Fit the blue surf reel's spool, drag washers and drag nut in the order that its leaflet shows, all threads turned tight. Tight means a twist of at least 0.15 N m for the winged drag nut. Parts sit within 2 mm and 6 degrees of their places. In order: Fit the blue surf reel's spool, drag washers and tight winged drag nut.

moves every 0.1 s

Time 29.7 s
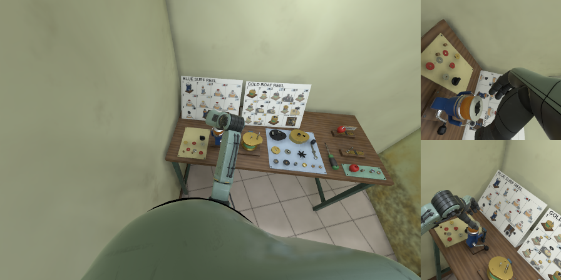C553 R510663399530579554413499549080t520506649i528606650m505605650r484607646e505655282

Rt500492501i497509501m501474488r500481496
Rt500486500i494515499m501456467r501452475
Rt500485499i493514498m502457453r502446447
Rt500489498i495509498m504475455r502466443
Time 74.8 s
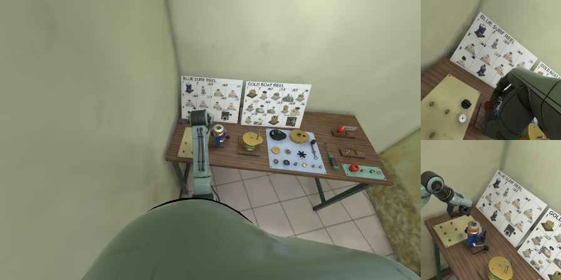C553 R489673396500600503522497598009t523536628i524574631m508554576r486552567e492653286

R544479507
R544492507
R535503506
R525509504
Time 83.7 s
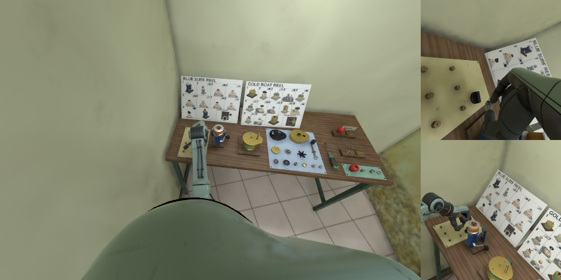C553 R489695402536591519461496592008t522536628i524574631m508553582r487550573e492656280

R503475501500518500500t500503499m500500497r500501497
R504473501499518499500m500500497r500501497
R505471501499519499500m500501497r500501497
R505471501500519500500
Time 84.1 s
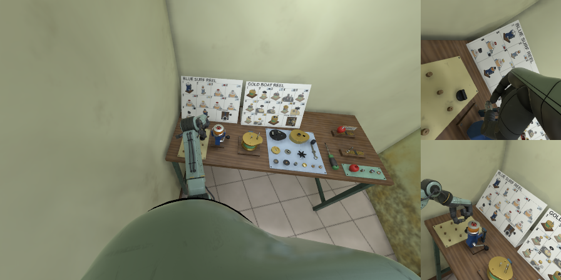C553 R491682401540591507493496600008t522536629i524573631m508553577r487551569e488654286

R507473501500518500500
R507475501499518499500
R508478500499519499500
R509481500499519499500
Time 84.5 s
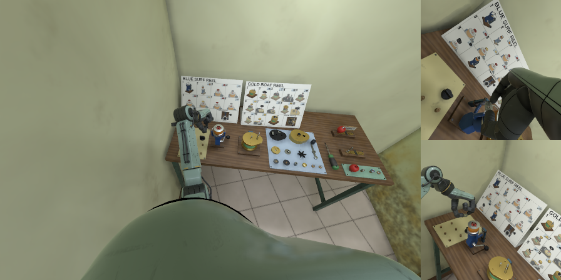C553 R495671401540592495521496598008t522536629i524573631m508554577r487552568e485649293

R510484500499518499500
R511488500499518500500
R512491500500519500500m500500499
R514495500500519499500
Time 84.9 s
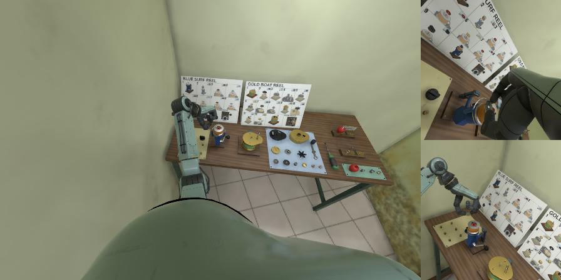C553 R500666400537592484548496587008t522536629i524573631m508554576r487552568e483644301

R516498499499518499500
R519500498499517500500
R520502498500515500500
R516506498500512500500t500502499i500496498m500500501
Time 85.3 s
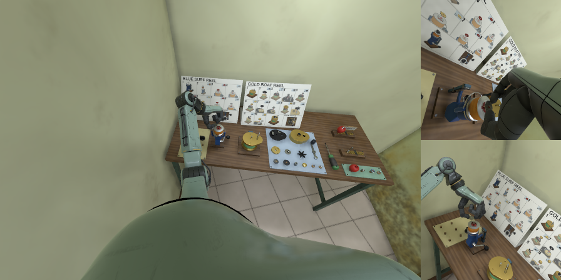C553 R507667399532591475567497574008t522536629i524573631m508554576r487552568e485639307

R510507499500508500500t500501499i500497499m500500502r500499502
R504505500m500499504r500499503
Rm500499504r500499503
Rr500499503
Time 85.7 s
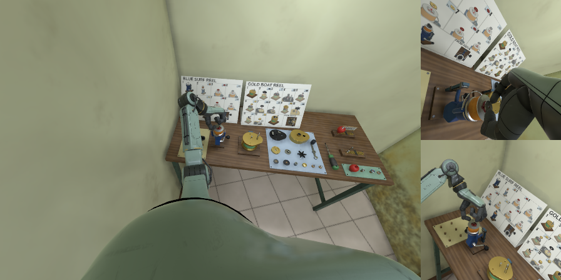C553 R510669399530591473572497569008t522536629i524573631m508553581r487550571e485638308

hold
hold
R502502500
R505504500
R506504499
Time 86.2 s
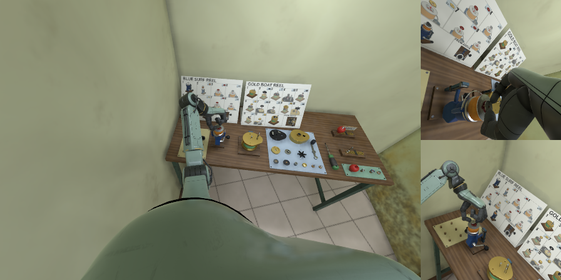C553 R511670399530591473572497570008t522536629i524573631m508553581r487550573e486639308

R505503499
R503503500500496500500i501497498m500500501
R501504500500492500500
hold
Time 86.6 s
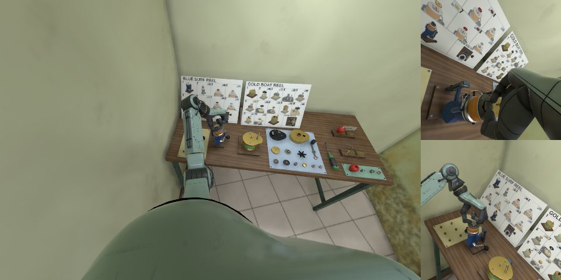C553 R512671399532591475567497574008t522536629i524573631m508553581r487550573e487641306

hold
hold
Ri500498499
Rt500501500i500499500
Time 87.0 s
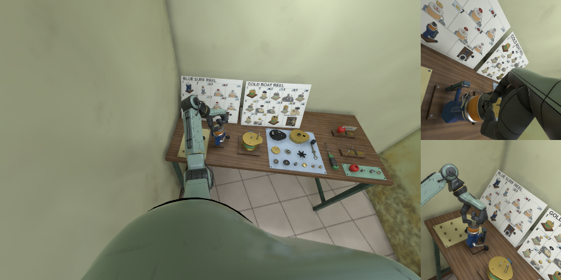C553 R512672399532591475567497574008t522536629i524573631m508553582r487550573e487641305

Rt500499500i500501500
hold
Rt500498500i500502500
Rt500497500i499505500m500500502r500499502
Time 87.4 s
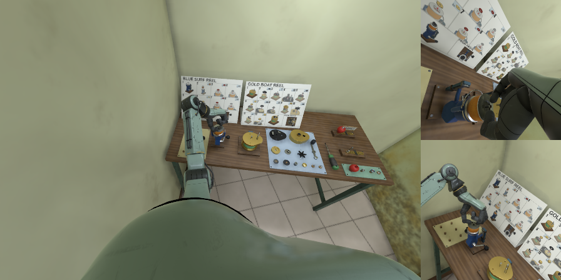C553 R512672399532591475567497574010t522534629i524575631m508553582r487550573e487641305

R500499500t500494500i499508500m500500505r500499504
Rt500491500i499510500m500500506r500499505
Rt500491501i499510499m500500505r500500504
Rt497490507i498510504r500500503
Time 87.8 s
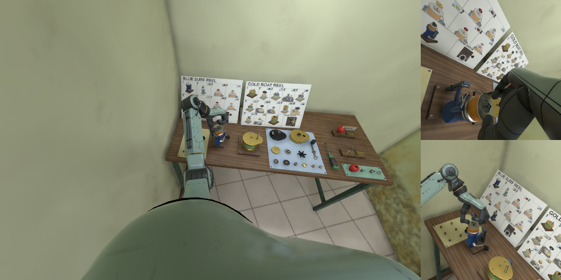C553 R512671399532591475567497574024t522526629i523585630m508552588r487548578e487641305

Rt496489513i498507508m500500502
Rt498492511i498506509
Rt499497504i499504506r500500501
Rt499500500i499504504
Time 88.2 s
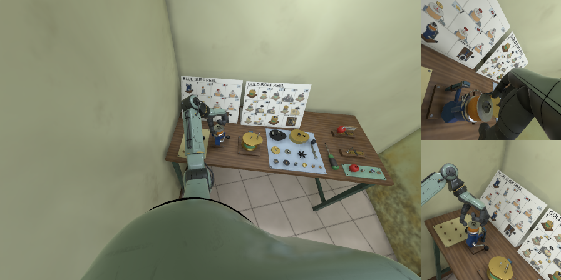C553 R512671399532591475567497574039t519516641i520595640m508552590r487548580e487641305

hold
R500499500t501499500
R500498500
hold
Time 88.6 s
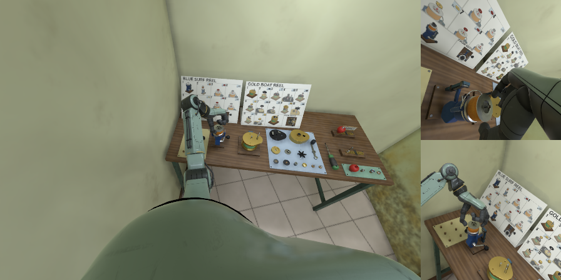C553 R512671399532591475567497574040t519515641i520597642m508552590r487549580e487641306

hold
hold
R500500500505499506500
R500501499510499512500
R501501498512499513500
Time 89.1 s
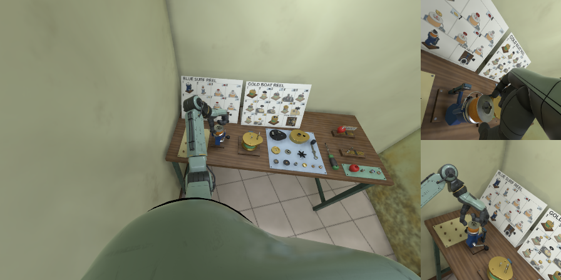C553 R512671399524596482566497575040t520515641i520597642m508552590r487549580e489643302

R501501499512500513500
R500501499512500514500
R500502499511499513500
R501505500507500508500
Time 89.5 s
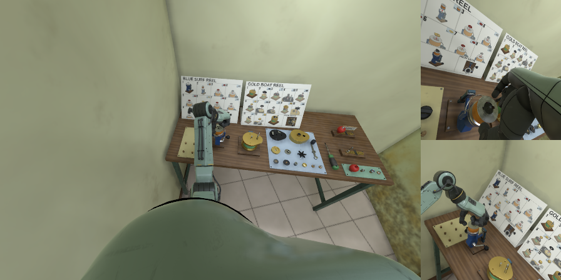C553 R511672400504600500566497575040t520515641i520597642m508552590r487549580e494649294

R500507500
R500506500
hold
R500500500
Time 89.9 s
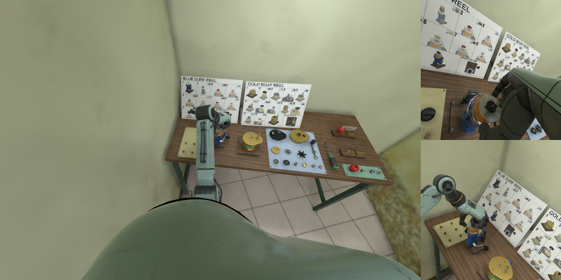C553 R511674400502600502567497575040t520515641i520597642m508552590r487549580e494650293

hold
Rt500502497i500498497
Rt501506491i501495492
R500501500i501495492
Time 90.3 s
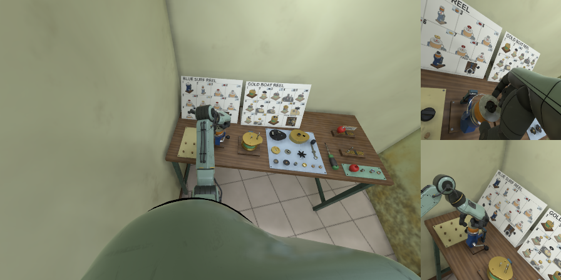C553 R511674400502600502567497575036t520518637i520594639m508552590r487549580e494650293

Rt500503498i500498500
R500500500500499500500t500507503i500493502m500500497r500500498
R500499500500496500500t501513502i502486500m500499496r500500496
R500500500500494500500t501514499i502485497
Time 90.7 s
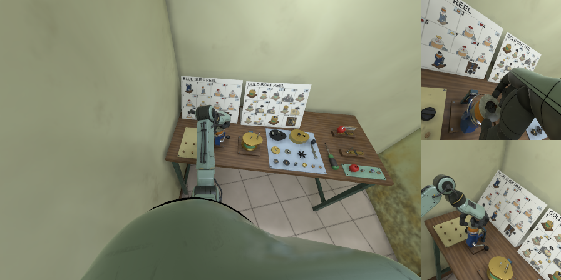C553 R511674400502600502564497576032t520521636i520592638m508552587r487549578e495650293

R500501500500496500500t501515497i502485496m500500496r500500496
Rt501515496i502484495m500500496r500500497
Rt502515496m500500496r500500497
Rm500500496r500501497
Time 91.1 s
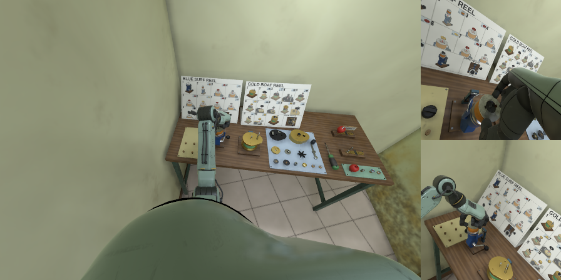C553 R511674400501600502562497579031t520522636i521591638m508552583r487549574e495650292

Rt502516496m500500496r500501497
Rm500500496r500501497
Rt500508499i501492498m500500499r500500499
Rt500500501i500499500m500500503r500499502
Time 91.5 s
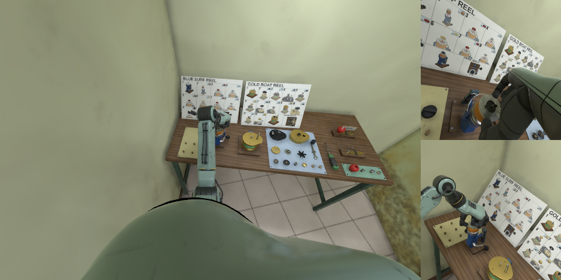C553 R511674400502600502562497579031t520522635i521592638m508552578r487550570e495650292

Rt500499501i500500501m500500503
R500500500t500500501i500500502
Rt500499503i500500503
Rt500499504i500500504
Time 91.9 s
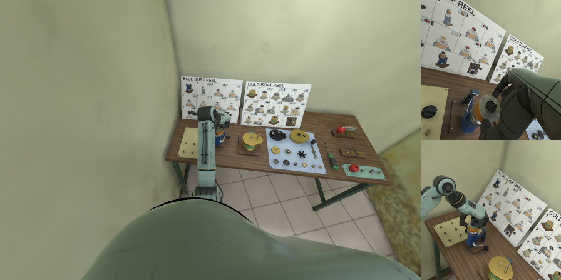C553 R511674400502600502562497579034t520520637i520593640m508552581r487549573e495650292

Rt499499504
Ri499500503
R500496500
R500489500i500500501
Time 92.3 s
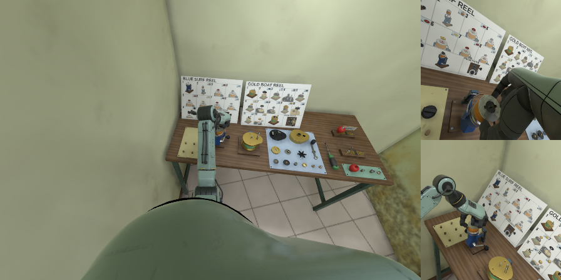C553 R511673400502600502562497579035t519519641i519594644m508552581r487549573e495650292

R500487500i500500499
hold
Rt500498500i500501498m500500504r500500503
Rt500497500i500502499m500500506r500500505
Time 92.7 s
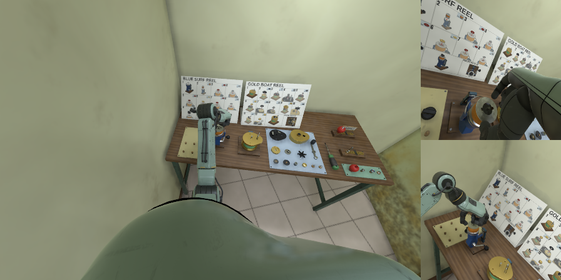C553 R511671400502600502562497579036t519518641i520594642m508552583r487549574e495650293

Rm500500507r500500505
R497495501500499500500t501501494i501499495m500501505r500500504
R493487504t502506488i502495489r500500503
R485486509500497499500t503509488i503492489
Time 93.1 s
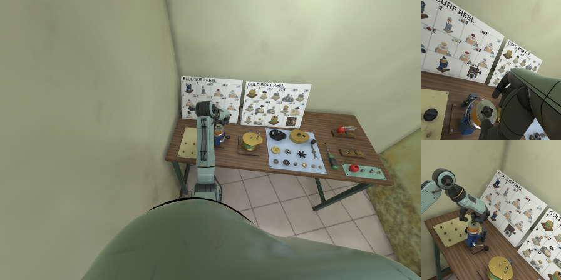C553 R509667401502600503561497579031t521521633i521591634m508553589r487548579e494649295

R473491515500495497500t502510493i502491494
R467504518499492496500t501510498i501491498
R467521518499490496500i500495500
R472536515500490496500i500495500
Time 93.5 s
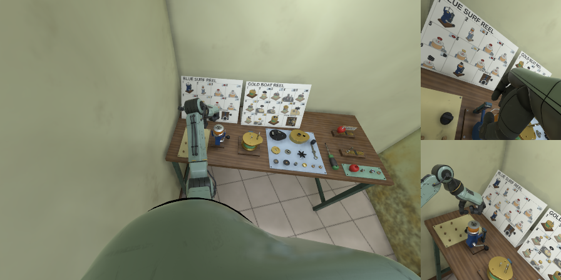C553 R495672409508600502550495587016t522532629i523582630m508553589r487549580e490646299

R478544511501491497500t501500500i500496500
R483547508501493498500t500499500
R486547506501494498500t500501500
R489544505501494499500t500500499i500498499
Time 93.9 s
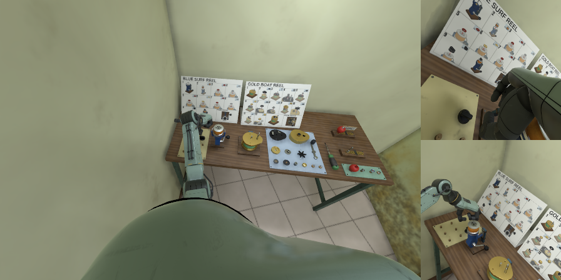C553 R488692412512599502540493592014t522532629i523578630m508553589r487549580e487647297

R492538504501495499500t500504498i501495498m500500498r500500498
R496526502501497499500t500502500i500500501m500500501r500499500
R499511500t500502500i500499500m499500500r500500499
Rt500500501i500503501m500500501r500500501
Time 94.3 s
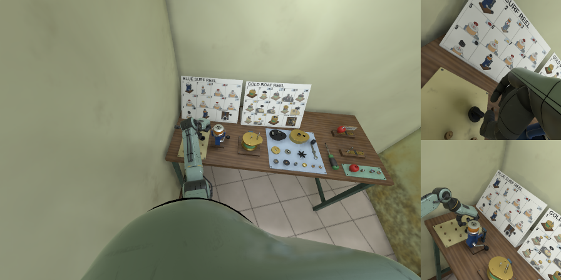C553 R486701413513599503536492593010t523535628i524576630m508553589r487548579e486647297

Ri500502500
R500500500
R500507501
R500519501
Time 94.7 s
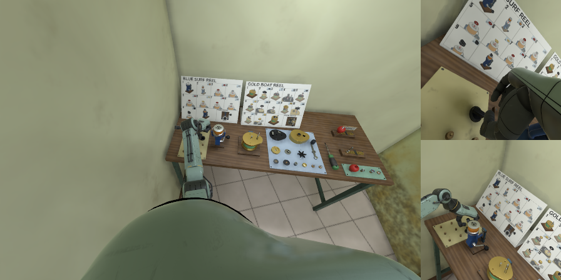C553 R486702413512599504536492593012t522535629i524578630m508553589r487548580e486647297

R500526501
R501524502
R501518502
R500512500
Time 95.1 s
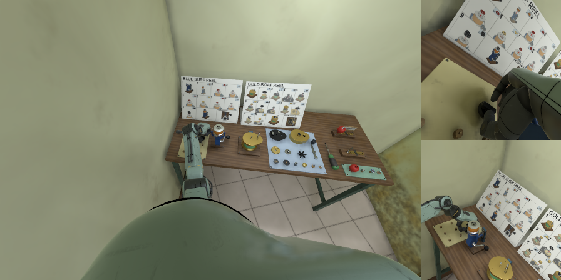C553 R487713414512599503536492593012t522535629i524578630m508553589r487548580e486646298

R500506499
R500502500
hold
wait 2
Rt500503500i500497500
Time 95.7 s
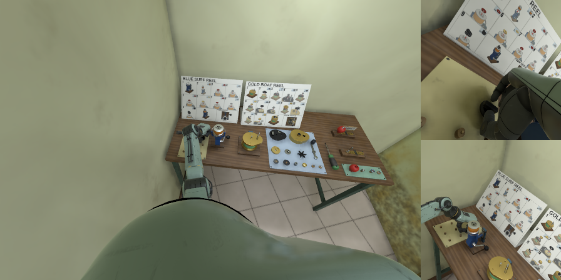C553 R486714414512599504536492593012t522535629i524578630m508553589r487548580e486646298

Rt500505500i500495500
hold
Ri501495500
Ri501495500
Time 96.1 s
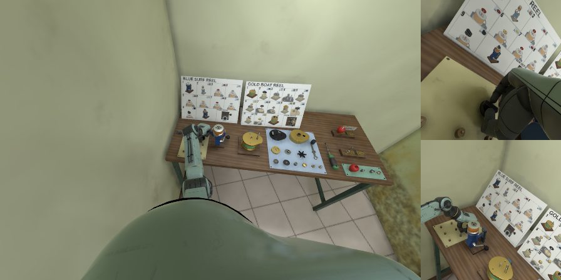C553 R486714414512599504536492593005t523539629i524574631m508553589r487548580e486646298

Rt500501500i501495500
Rt499502500i500495500
Rt500503500i500495500
Rt500500499i500499499
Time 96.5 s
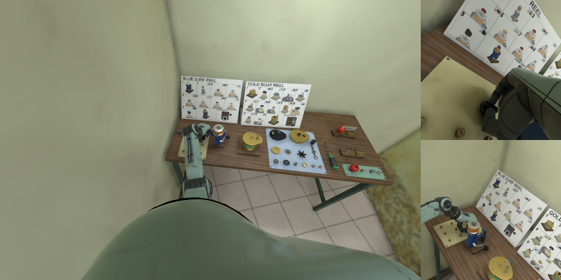C553 R486714414512599504536492593001t522540629i524568631m508553589r487548580e486646298

Rt501504497i501497497m500500498r500500498
Rt501507496i501494496m500500496r500500496
Rt501508496i501493496
Rt501508497i502492496m500500496r500500496
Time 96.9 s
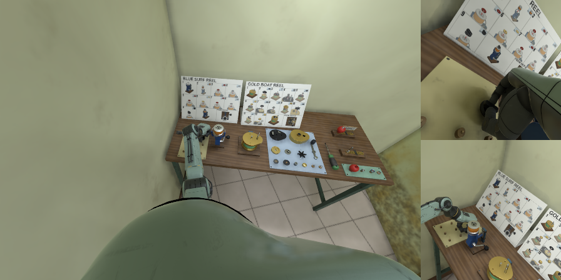C553 R486714414512599504536492593000t522541628i525568630m508553586r487548576e486646298

Rm500500496r500500497
Rm500500496r500500497
Rm500500496r500501497
hold
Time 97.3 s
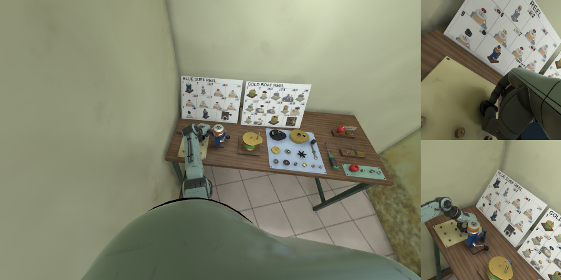C553 R486714414512599504536492593000t523541628i526568630m508553581r487549573e486646298

R500496500m500500496r500501497
R500489499
R501480499m500501497r500501497
R503473499
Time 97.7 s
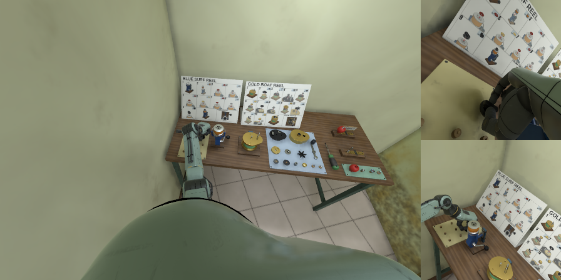C553 R487709414512599504536492593000t523541628i526568630m508553577r487550569e486647297

R505465498
R506458497i500492496r500501499
R507454496
R509452495
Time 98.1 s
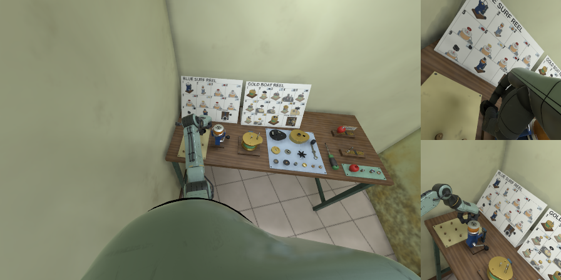C553 R489691413512599504536491593000t522541628i525568630m508554576r487551568e487648296

R510451495
R512452494
R517455492
R523459488
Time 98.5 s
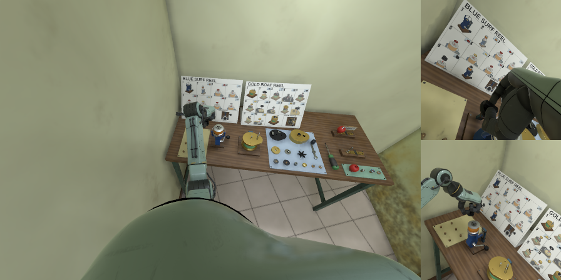C553 R493673410512599505536491593000t522541628i525568630m508554576r487551568e489647297

R529470485
R534486482
R532499483
R525507487
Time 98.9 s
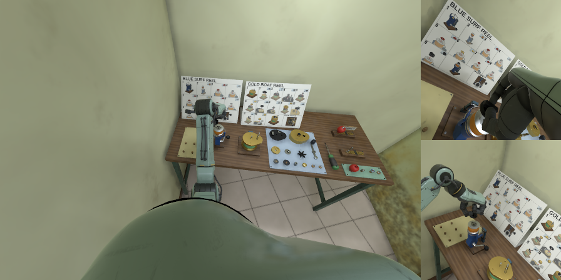C553 R507663403512599504536492593000t522541628i525568630m508554576r487551568e495649294

R515508493
R505505497
hold
R500500500
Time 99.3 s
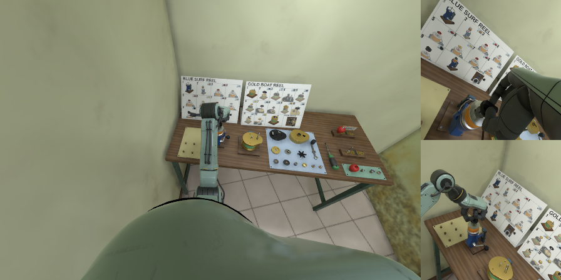C553 R512665400512599504536492593000t522541628i525568630m508554576r487551568e496650292

hold
R500502500
R500506500
R499508499
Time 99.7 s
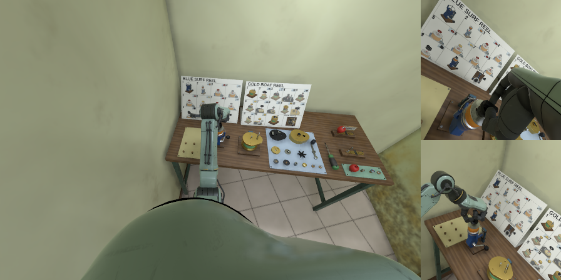C553 R512667400512599504536492593000t522541628i525568630m508554576r487551568e496650292

R500507500
R500506500
R500506500
R500504500
